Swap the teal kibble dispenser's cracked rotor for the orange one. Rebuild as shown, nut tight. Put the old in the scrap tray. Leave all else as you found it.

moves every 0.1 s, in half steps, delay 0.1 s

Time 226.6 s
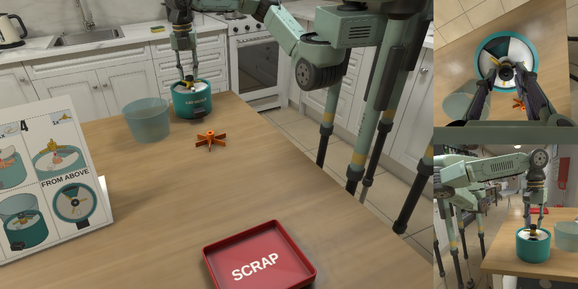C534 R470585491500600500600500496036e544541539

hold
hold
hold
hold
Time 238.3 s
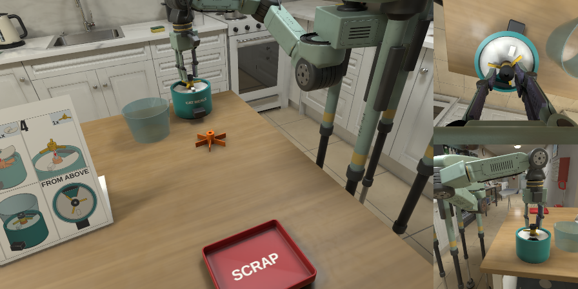C534 R470585491500600500413500451037e544542539

R500500500500612500500e503496499
R500500500500614500500e497504501
R498500499500614500500e497502501
R499500497500614500500e498500499
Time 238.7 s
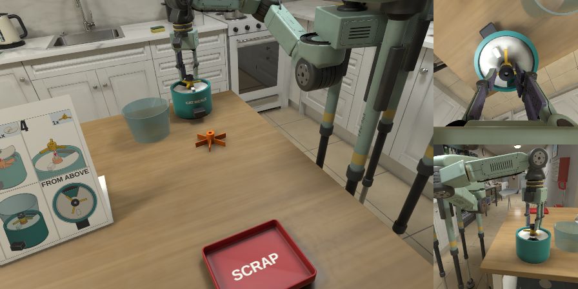C534 R470584491500600500405500532037e545541539

R501500498500614500500e497504501
R500500500500614500500e503498499
R498500499500616500500e500498500
R498500499500614500500e501496498
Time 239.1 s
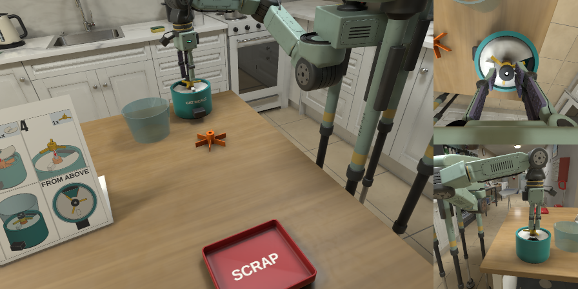C534 R470584491500600500460500592037e545541539

R498500499500614500500e497504501
R499500502500614500500e498502499
R500500500500612500500e500500500
R499500502502616501500e497504501
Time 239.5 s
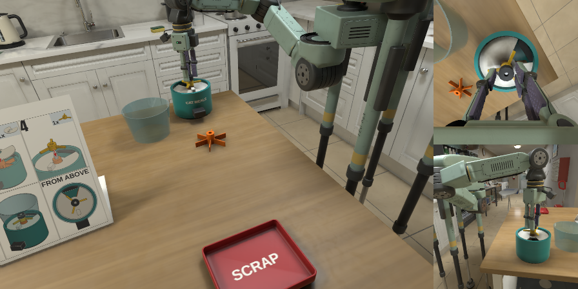C534 R470584491500600500540500592037e544541539

R499500502500614500500e500498500
R499500502500614500500e500500500
R500500500500616500500e504496499
R500500500500612500500e500502500
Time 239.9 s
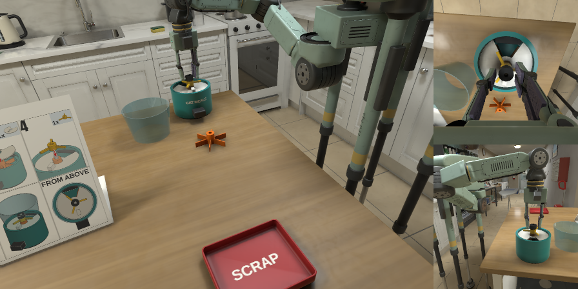C534 R470584491500600500595500531037e544541539

R499500502500610500500e505490497
R500500500500578500500
R500500500500534500500
R500500500
